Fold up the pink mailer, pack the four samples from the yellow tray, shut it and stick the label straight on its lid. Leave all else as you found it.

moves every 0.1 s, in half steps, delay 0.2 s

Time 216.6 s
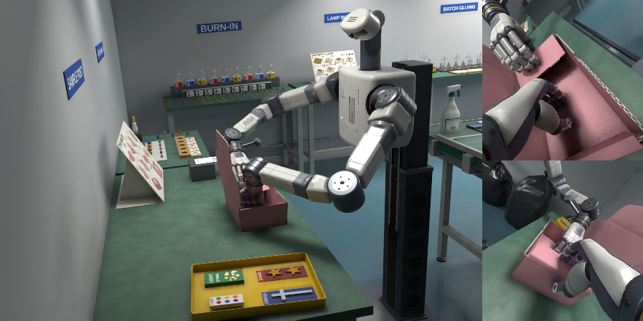C517 R493658680508593464521463409050t515514624i521578625m504580626r487578622l472580609e529603781 L501673645501600495523495403035t515478624i521429626m504428625r488428622l473426609e566627573

R498528502504500501500t500507500i500497500m500497499
R498526502506500501500t501508499
R497524504506500501500t501508499i500497500m500497500r500498499l500498500e495496495
R497522504506500501500i500496499m500497500l500497500
R497520504506500501500i500496499m500497500l500497500 Li500496501
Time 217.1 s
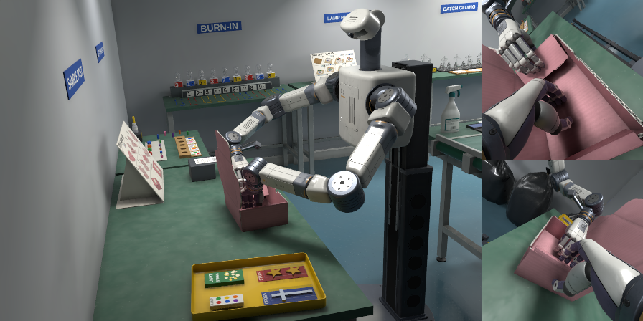C517 R493663681507594467522466408043t515519624i521575625m504578625r487574622l472576609e529605781 L501673645501600495523495403035t515478624i521428625m504428625r488428622l473426609e566627573

R497518504508500502500t500504500i500496500m500497500l500497500
R497516504508500502500t500505500i500496500r500499500 Li499497501
R497512504508500502500t500506500i500496500m500498500r500498500l501498500
R497512504508500502500t500508499i500494499m500497500r500499500l501497500
R497508505t500508499i500493499m500496500
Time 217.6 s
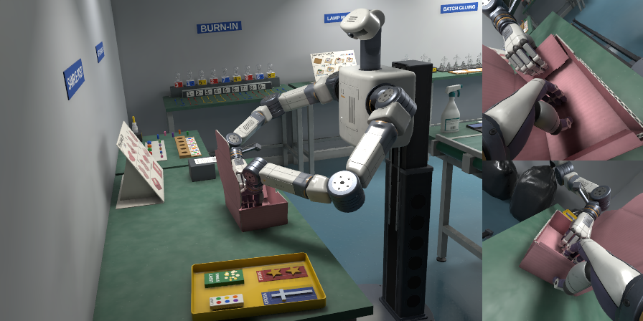C517 R493667683506596472522471407034t516524624i521571625m504573625r487572621l472572609e528604780 L501673645501600495523495403035t515478624i521428626m504428625r488428622l473426609e566627573

R498508508506500501500t500508498i500492498m500496499r500499500l500497500
Rt500509498i499491498m500496499 Li500498500
Rt501509498i499490498m500495499l500498500
Ri500490498m500495499r500499500l500498500 Li501498500
Rt501510498i500489498m500495499r500499500l500498500 Li501499500
